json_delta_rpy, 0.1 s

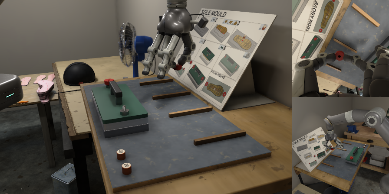R 641 315 112, 1 0 -100, -44 -90 -1, 20, tips 0 -25 159, 30 108 169, 0 18 160, -30 109 169. Base. Camera 821 -501 332, -31 88 -36, 95 32 -3

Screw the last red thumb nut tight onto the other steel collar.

{"arm": {"position": {"x": -6.0, "y": -22.0, "z": 5.5}, "rotation": {"roll": 0.3, "pitch": 0.3, "yaw": 1.1}, "grip": 0.03, "thumb": {"thumb_x": 0.0, "thumb_y": 1.1, "thumb_z": -0.9}, "index": {"index_x": 0.0, "index_y": -2.1, "index_z": 1.1}, "middle": {"middle_x": 0.0, "middle_y": -1.0, "middle_z": 0.0}, "ring": {"ring_x": 0.0, "ring_y": -2.2, "ring_z": 0.3}}}
